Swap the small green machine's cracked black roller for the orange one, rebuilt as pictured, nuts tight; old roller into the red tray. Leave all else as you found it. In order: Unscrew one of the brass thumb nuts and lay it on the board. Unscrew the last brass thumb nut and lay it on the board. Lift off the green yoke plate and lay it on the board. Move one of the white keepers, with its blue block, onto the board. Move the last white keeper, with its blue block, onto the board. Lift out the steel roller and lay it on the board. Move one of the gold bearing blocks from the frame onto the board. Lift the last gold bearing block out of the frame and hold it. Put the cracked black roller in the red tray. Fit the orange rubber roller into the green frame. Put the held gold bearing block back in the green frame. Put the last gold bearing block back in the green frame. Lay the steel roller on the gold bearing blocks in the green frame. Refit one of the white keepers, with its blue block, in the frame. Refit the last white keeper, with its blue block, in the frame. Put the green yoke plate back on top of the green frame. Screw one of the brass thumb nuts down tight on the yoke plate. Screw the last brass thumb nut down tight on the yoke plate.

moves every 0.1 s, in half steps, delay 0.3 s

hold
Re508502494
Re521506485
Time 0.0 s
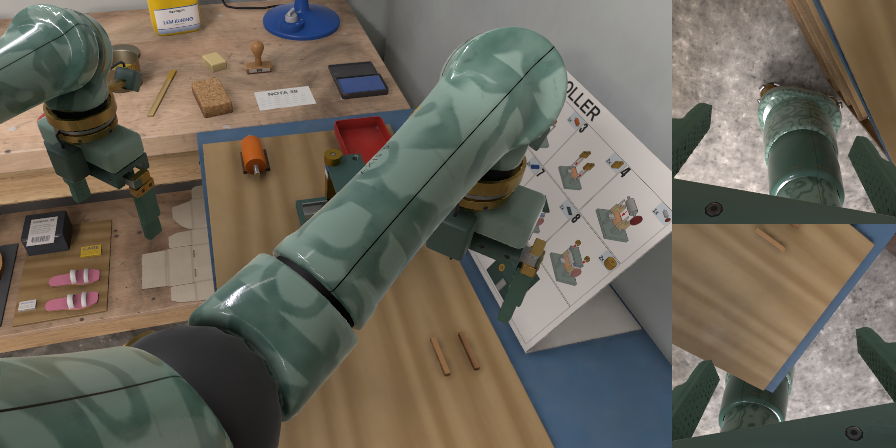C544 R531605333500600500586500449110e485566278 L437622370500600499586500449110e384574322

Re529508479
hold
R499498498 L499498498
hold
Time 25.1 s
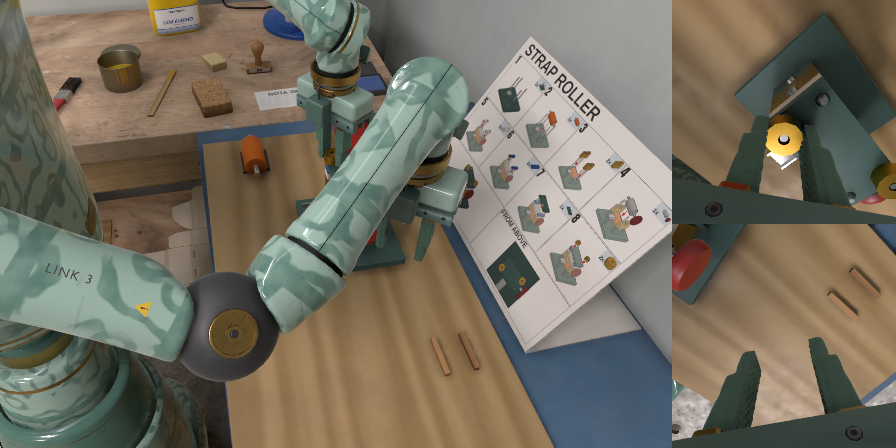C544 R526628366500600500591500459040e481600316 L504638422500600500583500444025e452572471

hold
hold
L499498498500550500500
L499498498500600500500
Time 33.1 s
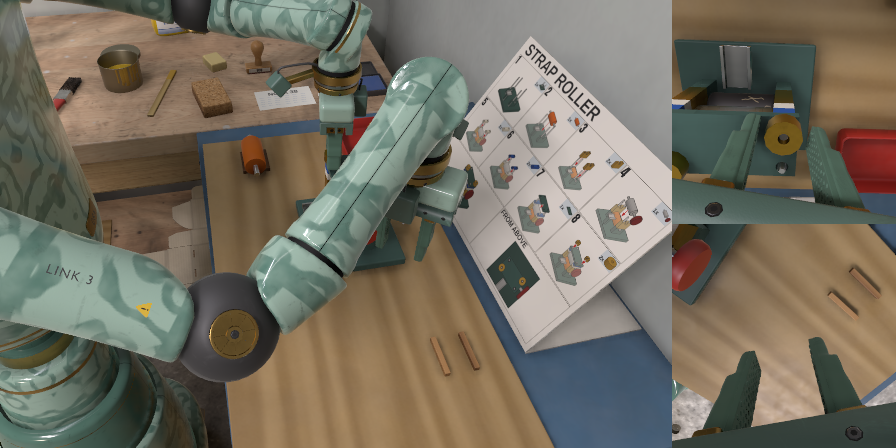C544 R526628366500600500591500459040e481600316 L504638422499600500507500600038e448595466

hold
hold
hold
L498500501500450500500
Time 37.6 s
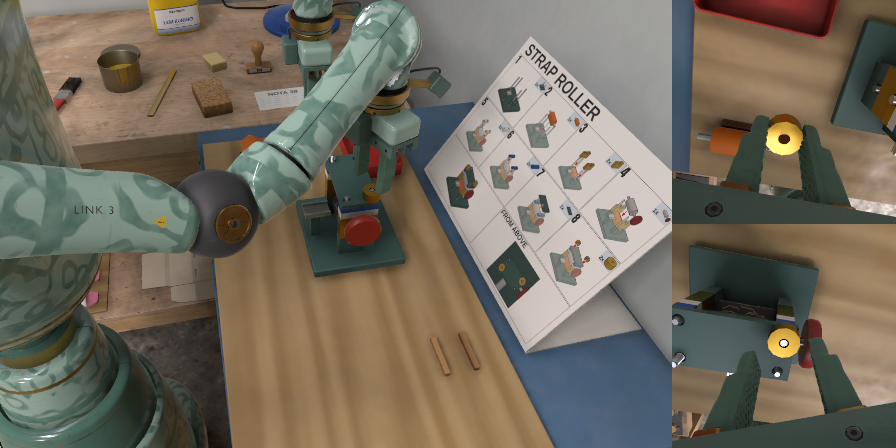C544 R518630402500600500559500419040e473600350 L494633454500600499513499401025e434575494

L486584545503598500500
L492592526500598500500
L495590514499588498500
L498576504500572497500
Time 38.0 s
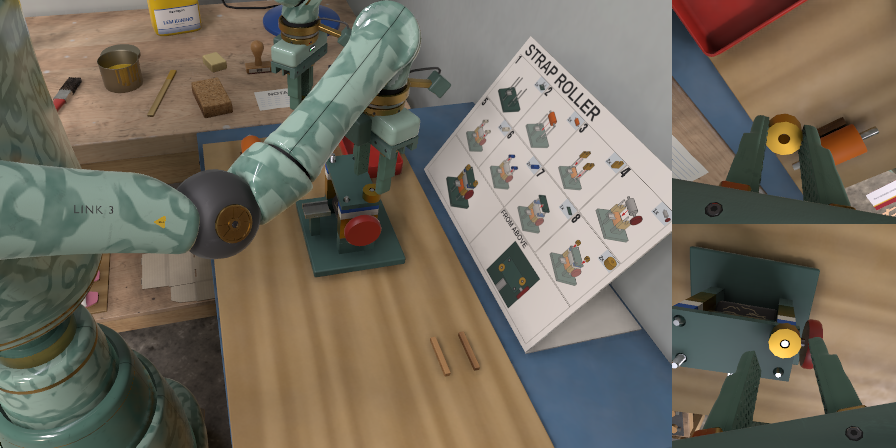C544 R518630402500600500558500419040e473600350 L489645470499600499444499417025e423584500

L499558498500550497500
L500536497502524499500
L500518497
hold
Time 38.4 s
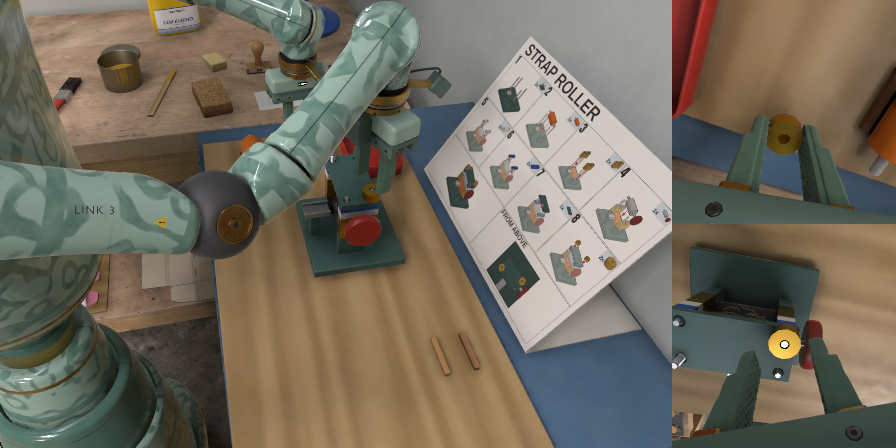C544 R518630402500600500559500419040e473600350 L487664475499600499406499467025e421594498

hold
R502514499500500497500
R503526500
R502532499
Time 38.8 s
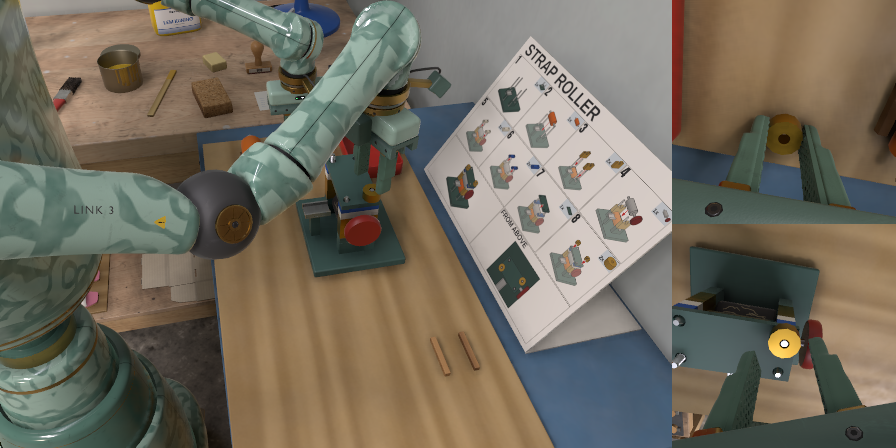C544 R518630402500600500559500419040e473600350 L487669475500600500403500477025e421597497

R500530500
R500518500
hold
hold
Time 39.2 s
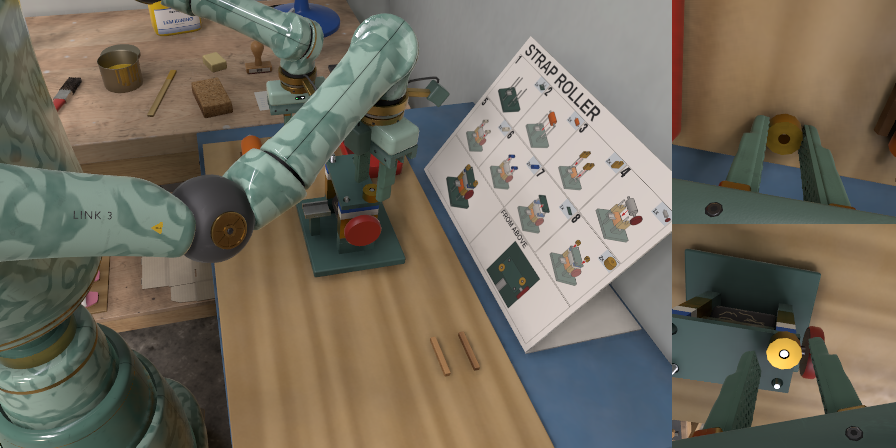C544 R519635402501600500559500419040e471603351 L487669475500600500403499477025e421597497

R499500498500502500476 L499504498500500500515
hold
L500502497
hold
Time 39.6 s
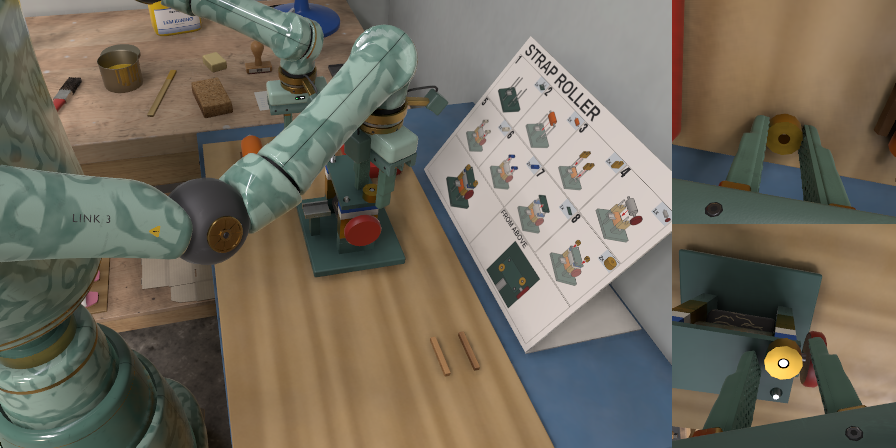C544 R519637402501600500559500419040e470604352 L487669475500600500403499477025e421597497

hold
hold
hold
hold
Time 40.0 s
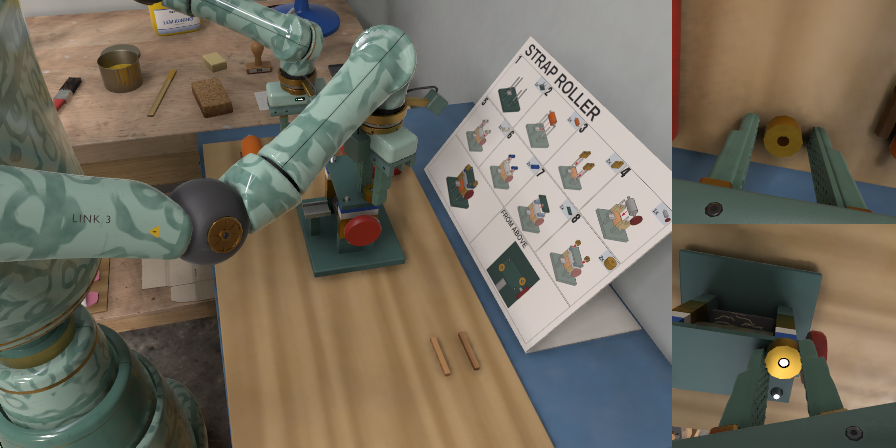C544 R519637402501600500558500419025e470604352 L487669474500600500403499477040e421597497

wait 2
R500500500500450500500 L500474500
R500500500500400500500 L500448500
R500500500500380500500 L500428500
R499500498499380498500 L500422500
R499500498499380498500e502500496 L500432500
R499500498500378500500e498500504 L500450500
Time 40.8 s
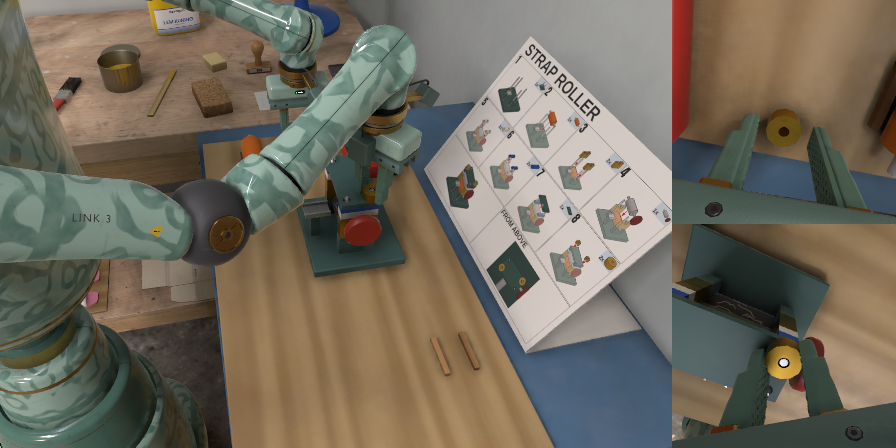C544 R519637402501600500583500444025e471604350 L487664474500600500403500477040e421595498

R500500500499378498500e498500504 L500472500
R499500498499380498500e501500502
R499500498499380498500e500502500
R499500498499378498500e500502500
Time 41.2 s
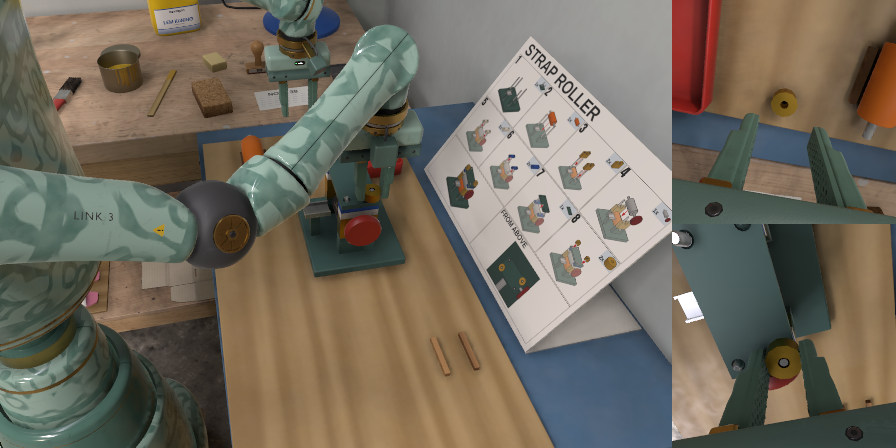C544 R519637402500600500595500530025e472603349 L488650474500600500403500477040e420588501

R499500498499378498500e500500503
R499500498499380498500e500500500
R499500498499380498500e500502500
R499500498500380500500e500502500
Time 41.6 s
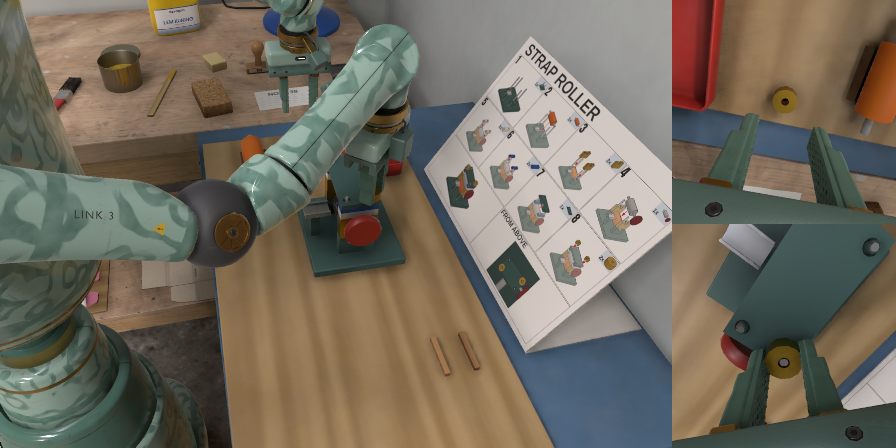C544 R519637402500600500536500593025e472603349 L488649474499600500403499477040e421588501

R499500498500380500500e500502500
R499500498499378498500e500500500
R499500498499378498500e499502498
R499500498499380498500e499502498
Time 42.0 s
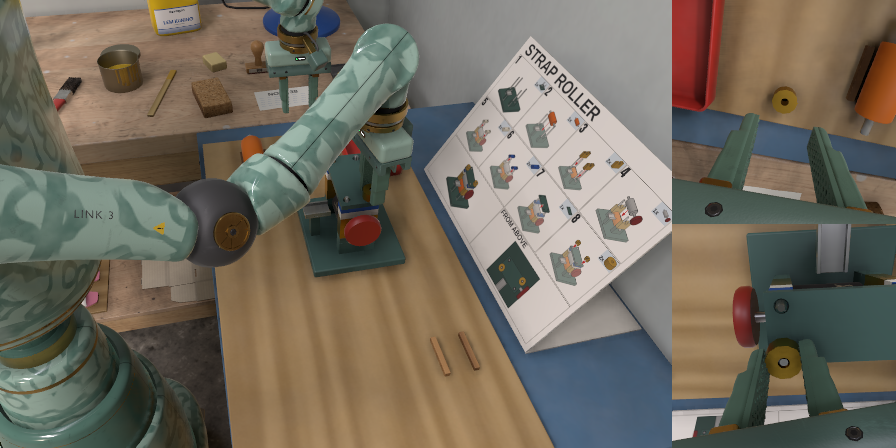C544 R519637402501600500450501587025e472602349 L488649474499600500403499477040e421588501

R499500498499380498500e500504500
R499500498499378498500e500502500
R500500497499378498500e499502498
R500500497499380498500
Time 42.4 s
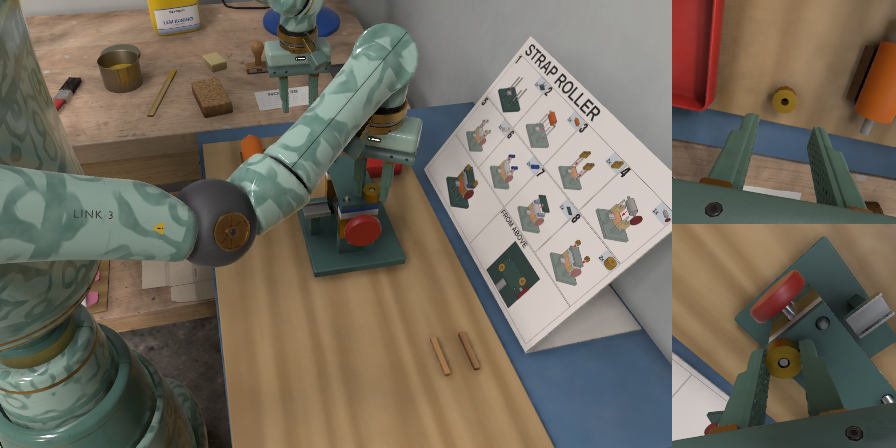C544 R519637402501600500401501515025e472602349 L488649474499600500403499477040e421588501

R500500497499380498500
R499500498499388498514
R499500498500428500513
hold
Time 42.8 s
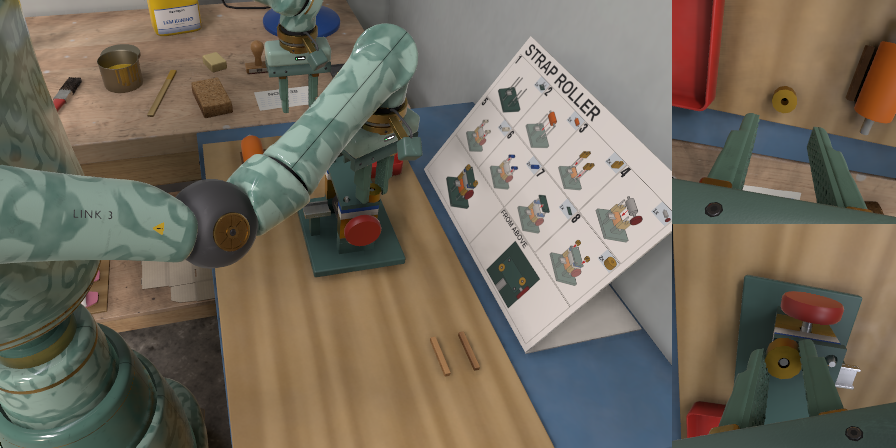C544 R519637402501600500426501432025e473602348 L488649474499600500403499477040e421587501

hold
R500498500499508498500
R500498500499550498500
R500500500500594500500
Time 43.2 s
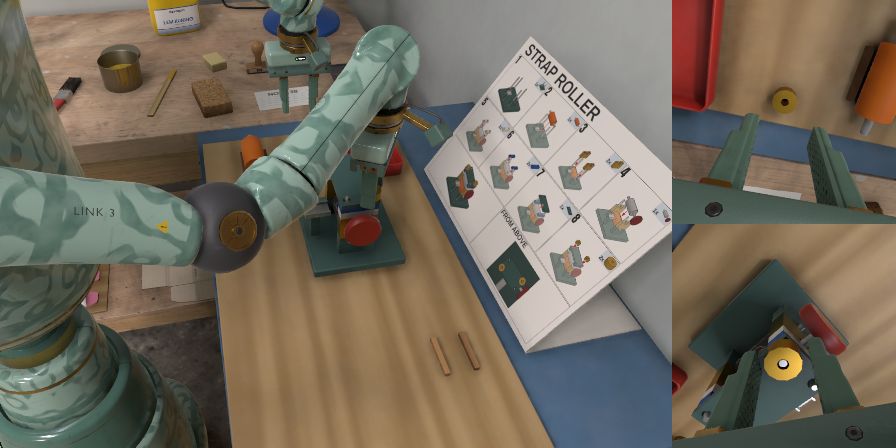C544 R519637401501600500472500404038e475601346 L488649474499600500403499477040e421588501

R499500498502616499500
R499500498502622499500
R497498500500622500500
R497500500500620500500
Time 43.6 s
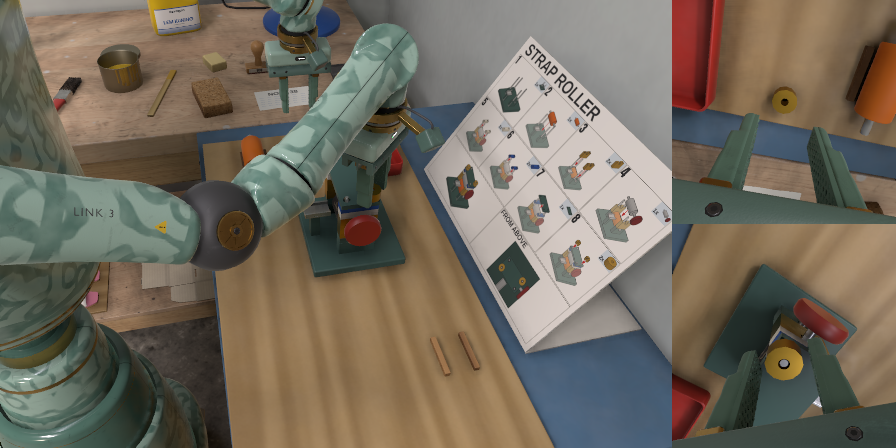C544 R519637402501600499440500420038e473602348 L488649474499600500403499477040e421587501

R500500500500620500500
R500500500500620500500
R497500500499620498500e491504511
R499498498499620498500e500502500
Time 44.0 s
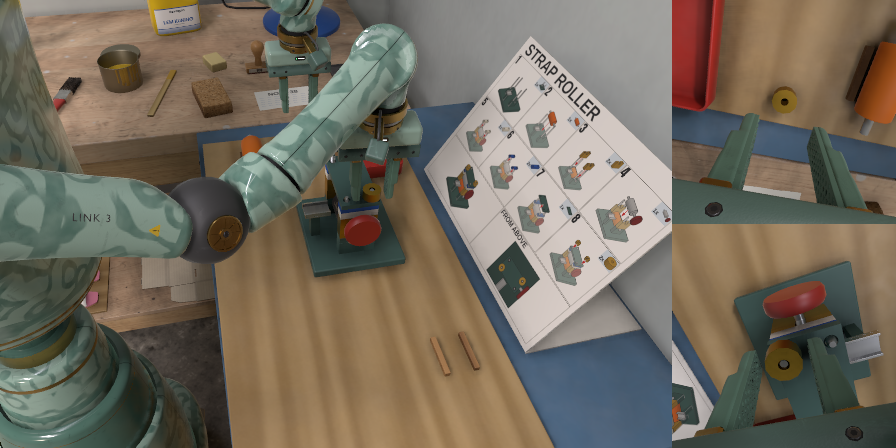C544 R519637401501600500400501497038e469604352 L488649474499600500403499477040e421587501

R502498499500620500500e502498499
R500498500500620500500e500498503
R498498501500622500500e500500500
R498500501500620500500e500500497
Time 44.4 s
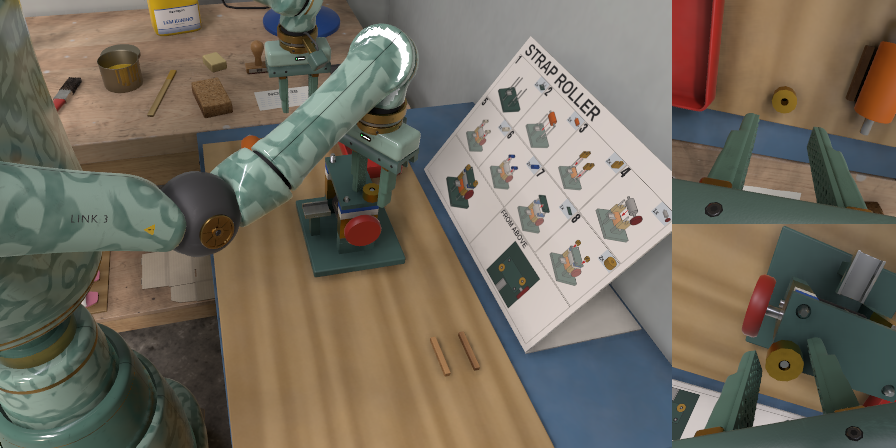C544 R519637401501600499435501576038e467605355 L488649474499600500403499477040e421588501

R499500498500620500500e500500500
R499498498500620500500e499500498
R498498501500620500500e500500500
R500498500500622500500e498500501
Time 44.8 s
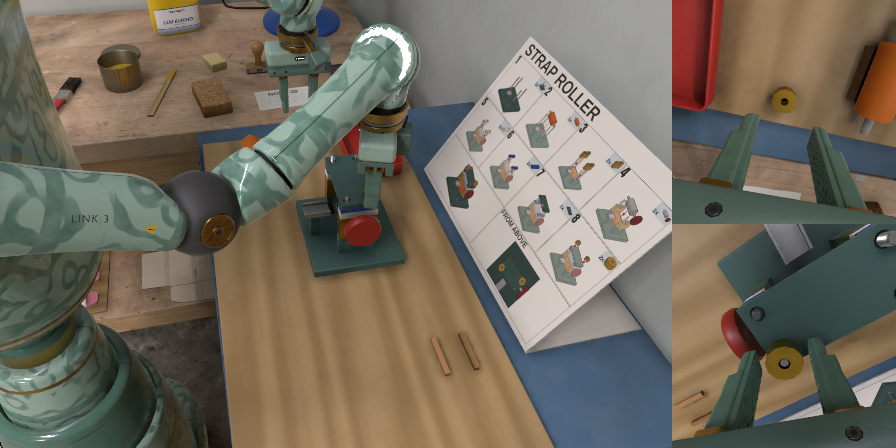C544 R519637402500600500519500598038e467605355 L488649474499600500403499477040e421588501

R500500500500622500500e498502501
R499500498500620500500e499502498
R499500498500620500500e499500498
R500498500500614500478e500500500
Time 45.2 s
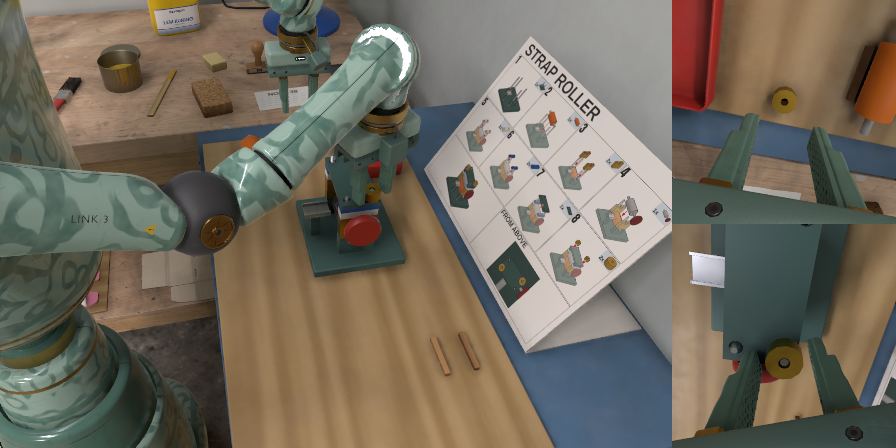C544 R519637402500600500588500547038e467605356 L488649474499600500403499477040e421588501

R498498501500572500500
R500500500500526500500
hold
R500498500500490500500
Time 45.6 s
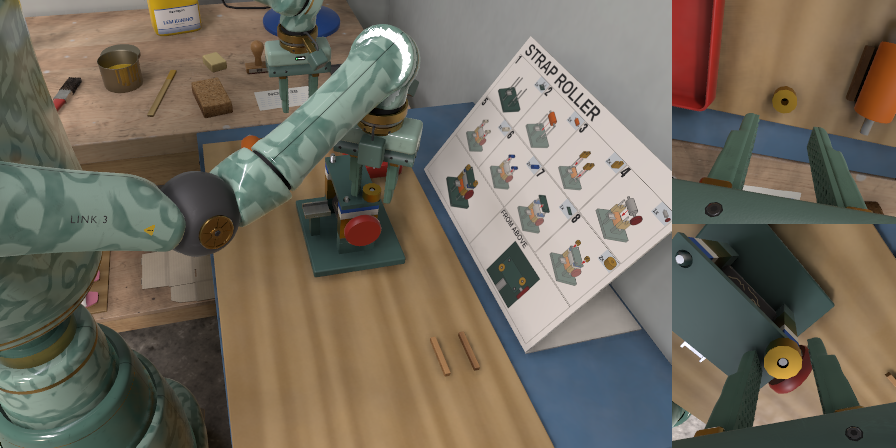C544 R519637402501600500593499462033e467605356 L488649474499600500403499477040e421588501

R500498500500450500500
R500498500500406500500e516494478
R500498500500382500500
R500498500500378500500
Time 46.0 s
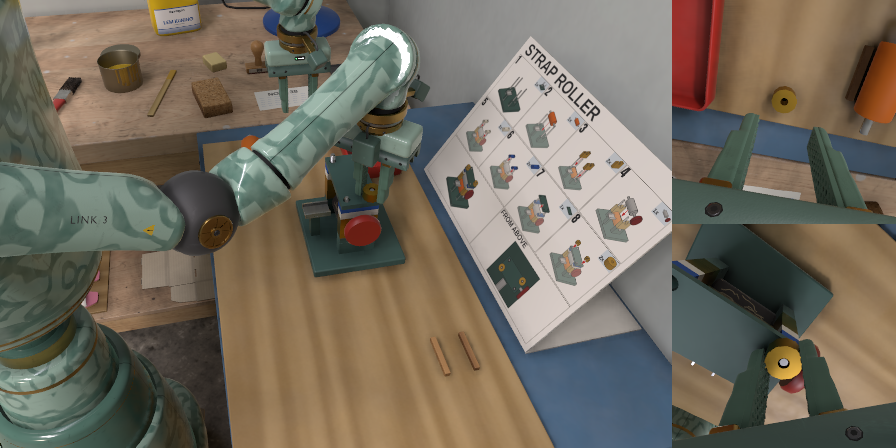C544 R519637402501600500588499453025e467606356 L488649474500600500403499477040e421588501

R500498500500378500500e520488476
R499498498500378500500
R499498498500380500500e506494491
R499498498499380498500
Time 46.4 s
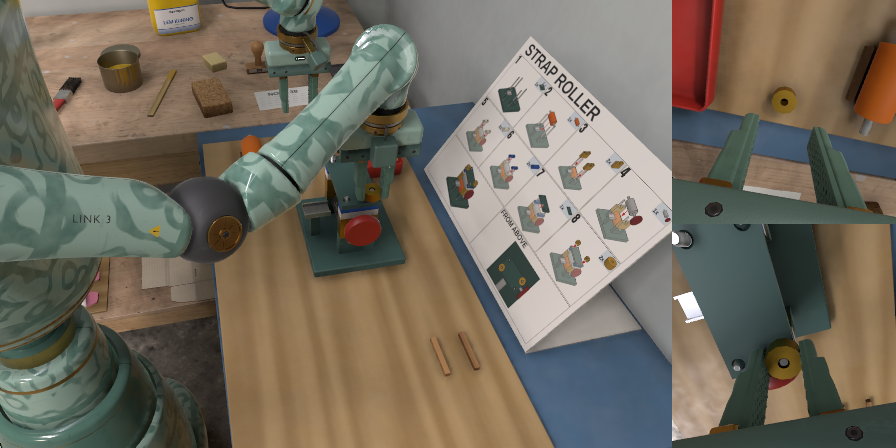C544 R519637402501600500596499529025e470604352 L488649474499600500403499477040e421588501

R499498498499380498500e498500501
R499498498499378498500e498502504
R499498498500378500500e500502503
R499498498499380498500e500500500
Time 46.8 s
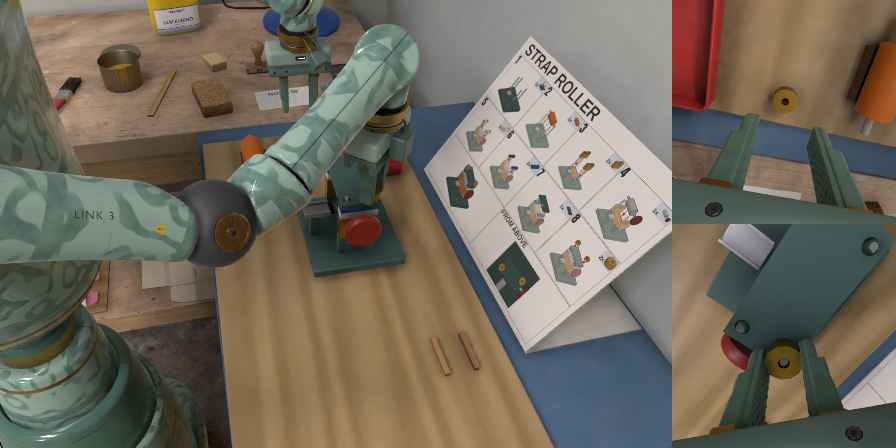C544 R519637402500600500537500593025e473602349 L488649474499600500403499477040e421587501

R499498498499380498500e502500499
R499498498499378498500e500500500
R499498498499378498500e502500499
R499498498499380498500e500500500
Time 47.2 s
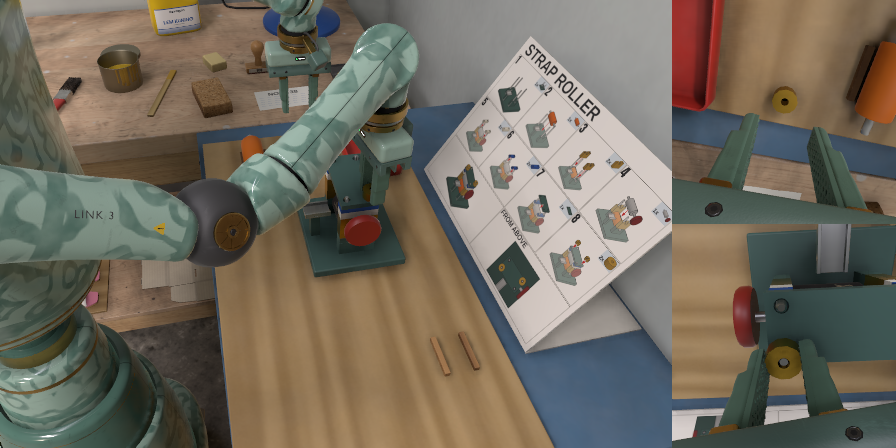C544 R519637402501600500450501587025e472603349 L488649474499600500403499477040e421588501

R499498498499380498500e500502500
R499498498499380498500e500502500
R500498497499380498500e500502497
R500498497499378498500
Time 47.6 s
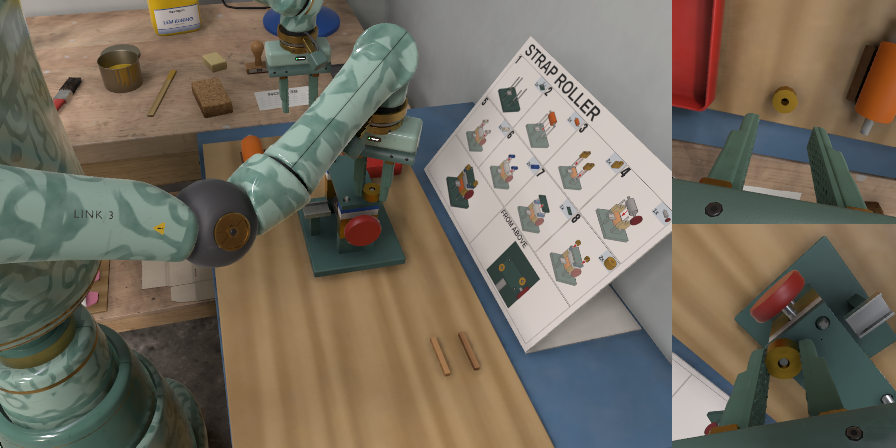C544 R519637402501600500401501515025e472602349 L488649474499600500403499477040e421588501

R500498497499378498500
R500498497499388498514
R499498498499430498513
R500498500500474500500
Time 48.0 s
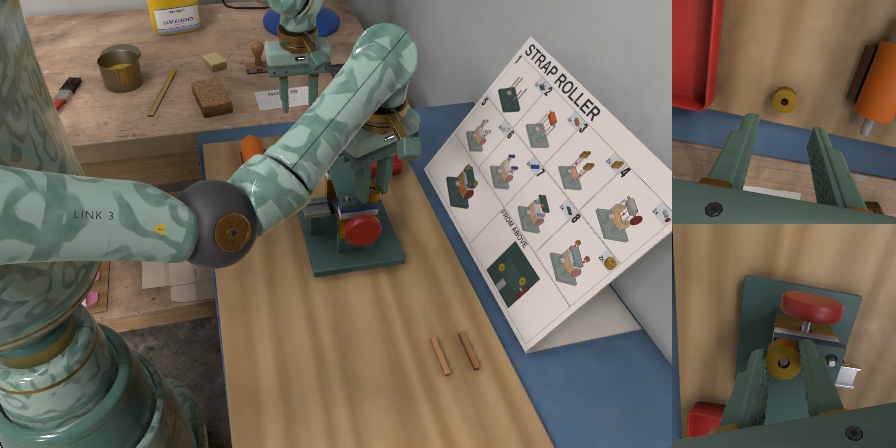C544 R519637402501600500426501432025e473602348 L488649474499600500403499477040e421588501

hold
R498500501500500500500
R497500500
hold
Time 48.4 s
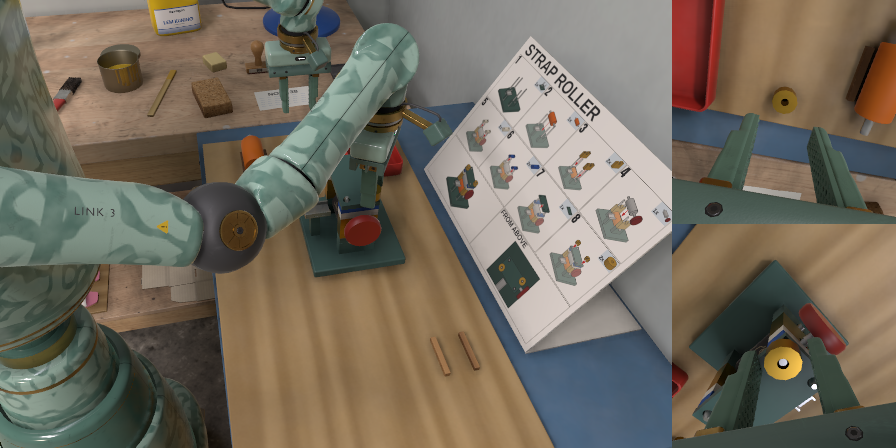C544 R519637401501600500472500404038e475600346 L488649474499600500403499477040e421588501

hold
hold
R500498500500550500500
R500498500502600499500
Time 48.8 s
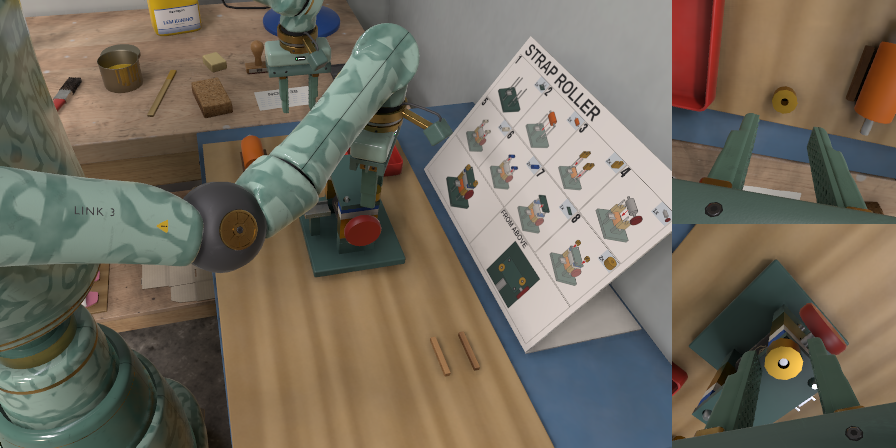C544 R519637402501600500472500404038e475601346 L488649474499600500403499477040e421588501

R500500500502620499500
R499500498500620500500
R497500500500620500500
R499498498500620500500
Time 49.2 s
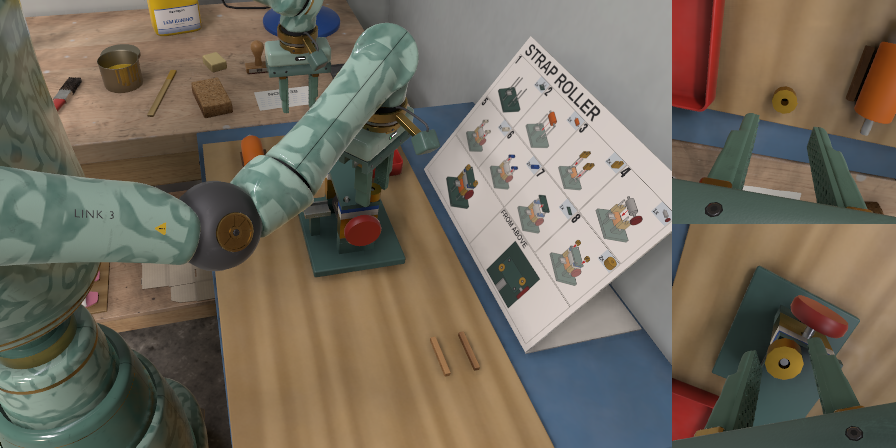C544 R519637402502600500432501427038e473602348 L488649474499600500403499477040e421588501

R499498498500622500500
R500500500500620500500
R498500501499620498500e489502515
R497500500499620498500e498500501
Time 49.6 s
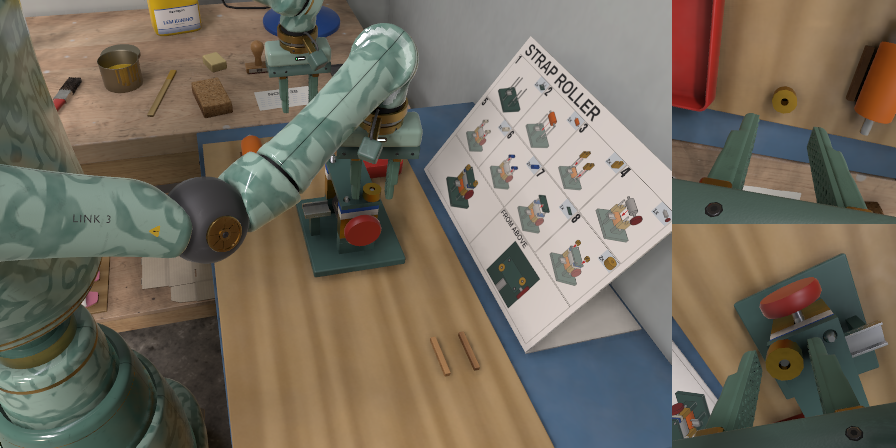C544 R519636401501600500400501508038e470604352 L488649474499600500403499477040e421588501

R500498497499620498500e503498498
R499498498500620500500e501500502
R498498501500620500500e500500500
R500498500502622499500e500500500
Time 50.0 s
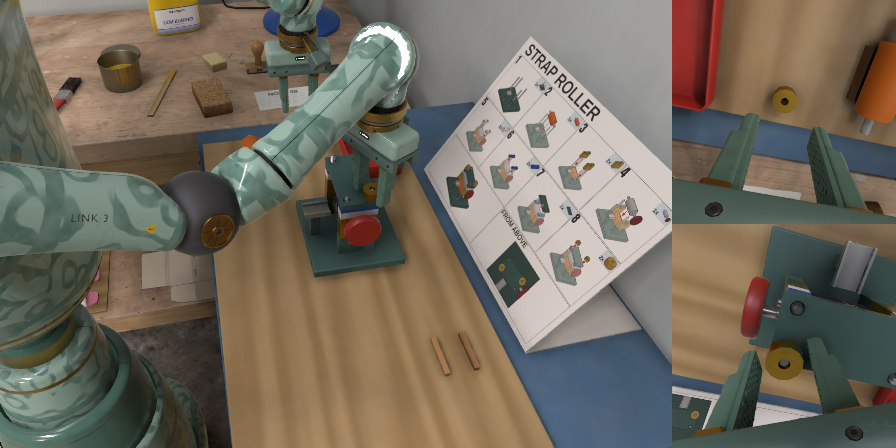C544 R519637401501600499444501583038e467605355 L488649474499600500403499477040e421588501

R500498500502620499500e500498500
R499500498500620500500e500500500
R499500498500620500500e501500502
R500500500500622500500e502500499
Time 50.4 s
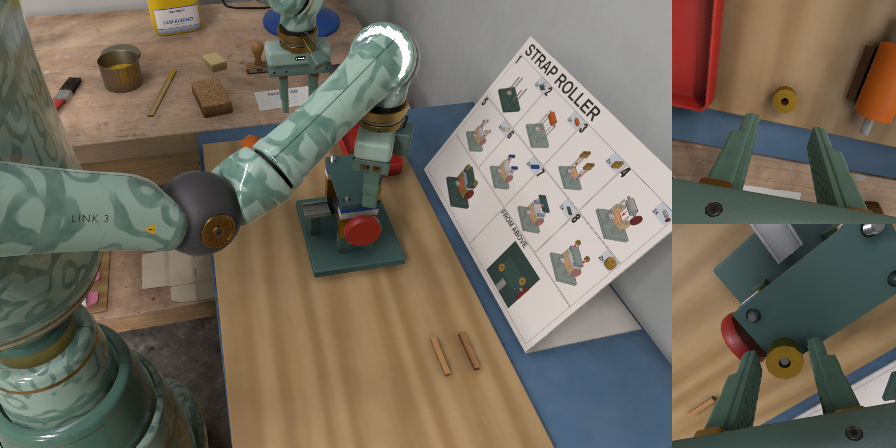C544 R519636402501600500530500595038e467605355 L488649474499600500403499477040e421588501

R500498500500620500500e500500500
R499498498500620500500e500500500
R498498501502622499500e499500498
R500500500500614500478e499500498
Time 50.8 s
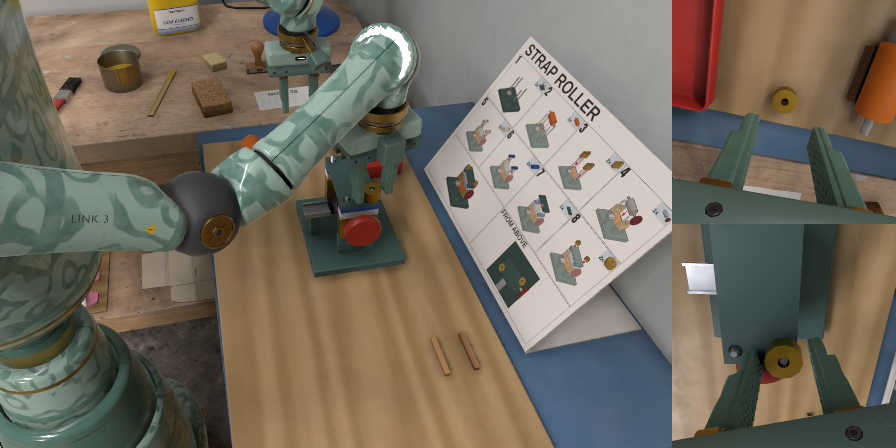C544 R519637401501600500593499536038e467605355 L488649474499600500403499477040e421588501

R499500498501570502500
R499500498500526500500
hold
R500500500500492500500
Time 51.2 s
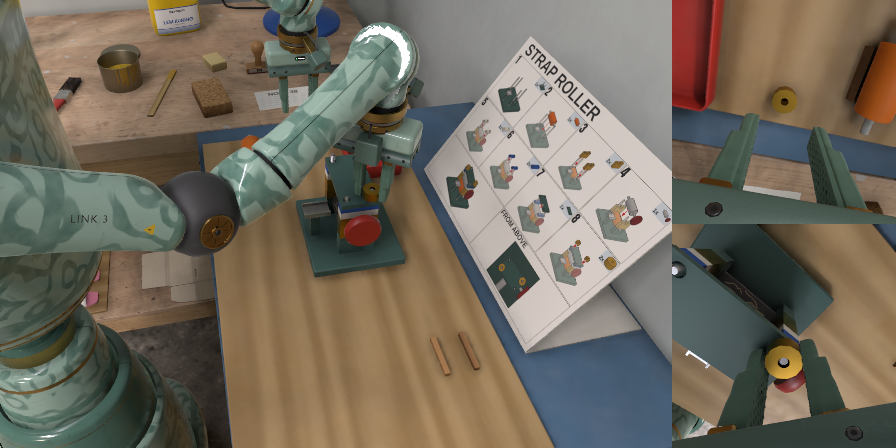C544 R519636402501600500590499456026e467605355 L488649474499600500403499477040e421588501

R500498500500450500500
R500498500500404500500e516492478
R500498500500384500500
R500498500500380500500
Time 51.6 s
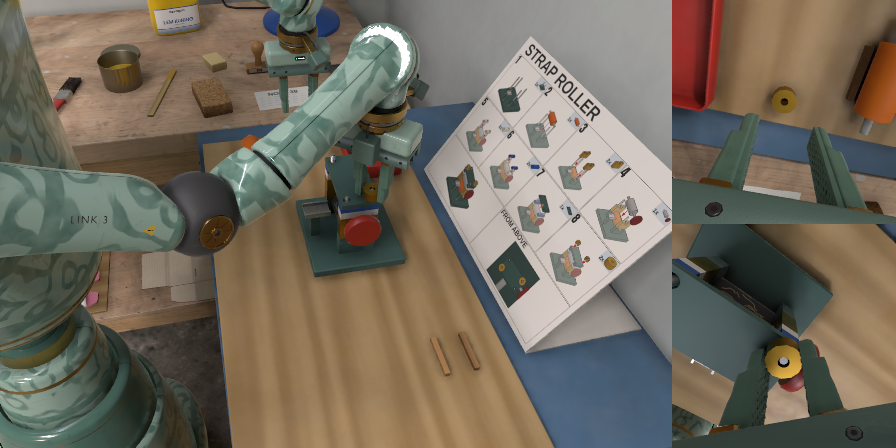C544 R519636402501600500590499457025e467605356 L488649474500600500403499477040e421588501

R500498500500378500500
R500498500500378500500
R497498500500380500500
R497498500499380498500e505498494
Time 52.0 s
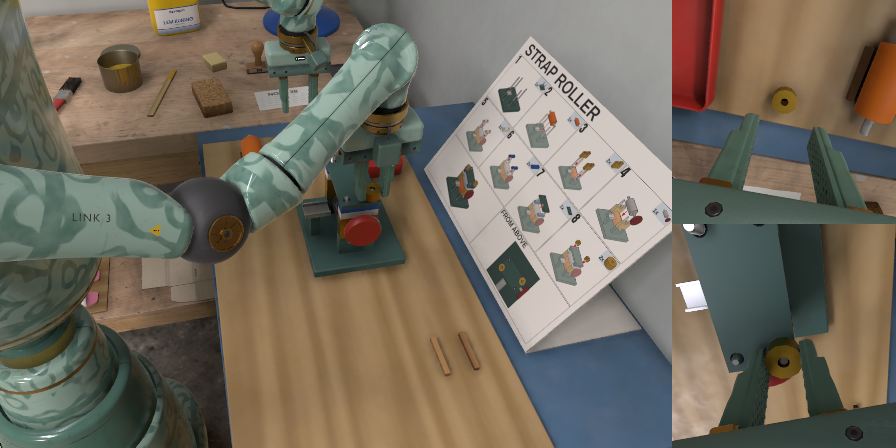C544 R519637401501600500592499540025e470604351 L488649474499600500403499477040e421588501

R497498500499380498500e500502503
R497498500500380500500e498500504
R497498500500380500500e500500503
R497498500500378500500e500500500
